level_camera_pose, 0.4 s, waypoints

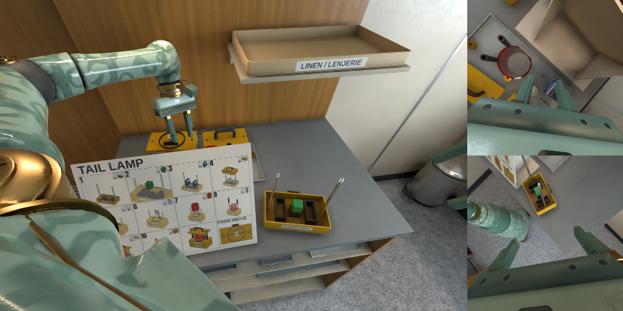R 427 329 254, -47 87 18, 36 0 93, 110. L -154 409 478, 13 93 -34, -78 -12 -62, 42. Base. Head 39 46. Camera 618, 0 72 69, 100 0 0
R607582313453587518536500593110 L461602370513593466422488438042 B500500500 E500500

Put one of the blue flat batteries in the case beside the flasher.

L439627374506592462401499484042 E499500
